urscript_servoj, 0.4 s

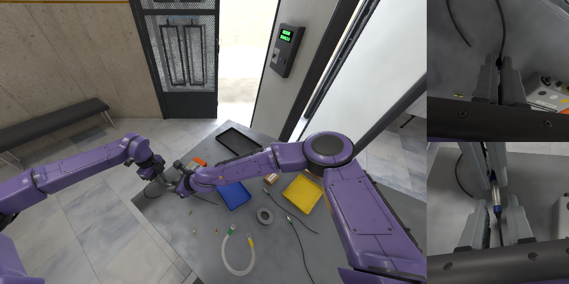R joints 102 10 61 104 44 22 51, 436 173 36, 24 71 -66, 95 -32 -1, 24. L joints 90 64 84 112 73 92 90, 451 215 47, -9 -24 -97, 95 -32 -1, 9. Torso joints 723. Base. Head 0 44. Camera 132 0 593, 72 0 -69, 0 -100 0
servoj([1.7789, 0.1673, 1.0562, 1.8152, 0.7739, 0.3849, 0.8968]) # right
rq_move(189) # right
servoj([1.5661, 1.1119, 1.4648, 1.9485, 1.2804, 1.6118, 1.5691]) # left
rq_move(232) # left
set_torso([0.723])
set_base([0.000, 0.000, 0.0000])
set_head([0.0012, 0.7681])

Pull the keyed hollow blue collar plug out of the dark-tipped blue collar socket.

servoj([1.7776, 0.1658, 1.0560, 1.8120, 0.7739, 0.3839, 0.8967]) # right
rq_move(254) # right
rq_move(254) # left
set_base([0.000, 0.000, 0.0001])
